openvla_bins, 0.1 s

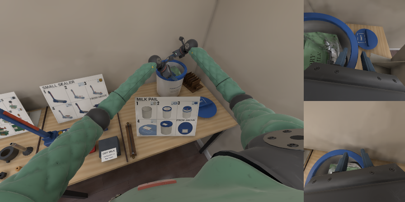R 172 -376 1056, -48 2 88, 77 -47 43, 38. L 172 -178 944, 73 36 57, 11 77 -63, 42. Base. Head -20 50. Camera 876, 0 -63 -77

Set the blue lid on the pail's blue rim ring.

142 130 127 121 135 139 115 126 123 122 129 127 126 4 128 128 128 128 128
